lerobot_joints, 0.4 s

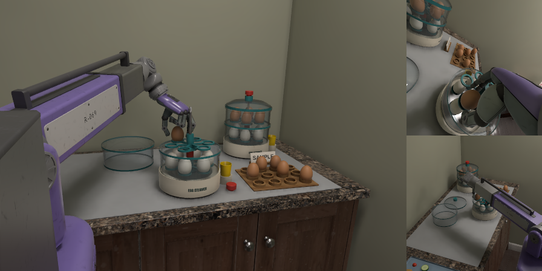R joints 26 98 138 -37 -95 84, 565 -380 171, 0 0 -100, -42 -91 0, 54, tips 15 10 122, 24 79 123, 6 80 123, -8 28 69, -17 31 60. Torso joints 698. Base. Camera -388 -167 440, 92 -29 -27, -29 -96 3
{"j1.pos": 26.5, "j2.pos": 98.1, "j3.pos": 138.0, "j4.pos": -37.2, "j5.pos": -95.4, "j6.pos": 84.1, "grip.pos": 58, "thumb_x.pos": 15.1, "thumb_y.pos": 10.4, "thumb_z.pos": 121.8, "index_x.pos": 24.2, "index_y.pos": 79.0, "index_z.pos": 123.1, "middle_x.pos": 6.4, "middle_y.pos": 79.6, "middle_z.pos": 123.0, "ring_x.pos": -7.8, "ring_y.pos": 28.3, "ring_z.pos": 69.1, "little_x.pos": -17.2, "little_y.pos": 31.1, "little_z.pos": 60.4, "t1.pos": 698.2, "forward.pos": 0.0, "left.pos": 0.0, "turn_left.pos": 0.0}

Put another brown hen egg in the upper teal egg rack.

{"j1.pos": 26.4, "j2.pos": 98.6, "j3.pos": 139.3, "j4.pos": -37.3, "j5.pos": -95.8, "j6.pos": 83.8, "grip.pos": 57, "thumb_x.pos": 15.1, "thumb_y.pos": 12.6, "thumb_z.pos": 121.8, "index_x.pos": 24.2, "index_y.pos": 81.2, "index_z.pos": 123.1, "middle_x.pos": 6.4, "middle_y.pos": 81.7, "middle_z.pos": 122.9, "ring_x.pos": -8.4, "ring_y.pos": 31.1, "ring_z.pos": 77.1, "little_x.pos": -17.2, "little_y.pos": 31.0, "little_z.pos": 68.2, "t1.pos": 698.2, "forward.pos": 0.0, "left.pos": 0.1, "turn_left.pos": 0.0}
